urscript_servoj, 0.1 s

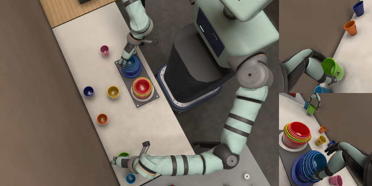R joints 109 64 -101 135 -150 70 -108, 437 -97 120, 0 0 -100, 94 34 0, 69, tips 13 -2 105, 18 81 105, 3 79 106. L joints 62 58 -40 77 91 -69 20, 651 294 87, 0 0 -100, -91 41 0, 54, tips 13 -6 105, 18 -73 105, 3 -73 105. Torso joints 199. Base. Camera 546 258 1050, -9 -20 -98, -90 44 -1
servoj([1.8988, 1.1212, -1.7573, 2.3647, -2.6139, 1.2200, -1.8926]) # right
rq_move(37) # right
set_thumb([0.013, -0.002, 0.105]) # right
set_index([0.018, 0.081, 0.105]) # right
set_middle([0.003, 0.079, 0.106]) # right
servoj([1.0772, 1.0202, -0.6977, 1.3472, 1.5880, -1.2102, 0.3547]) # left
rq_move(84) # left
set_thumb([0.013, -0.006, 0.105]) # left
set_index([0.018, -0.073, 0.105]) # left
set_middle([0.003, -0.073, 0.105]) # left
set_torso([0.199])
set_base([0.000, 0.000, 0.0000])

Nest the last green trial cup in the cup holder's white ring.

servoj([1.9218, 1.1248, -1.7474, 2.3641, -2.5858, 1.2483, -1.8875]) # right
rq_move(31) # right
set_thumb([0.013, -0.003, 0.105]) # right
set_index([0.018, 0.082, 0.105]) # right
set_middle([0.003, 0.080, 0.105]) # right
servoj([1.0799, 1.0706, -0.7223, 1.5592, 1.5456, -1.2683, 0.5852]) # left
rq_move(131) # left
set_thumb([0.013, -0.016, 0.105]) # left
set_index([0.018, -0.066, 0.105]) # left
set_middle([0.003, -0.069, 0.105]) # left
set_base([0.000, 0.000, 0.0001])
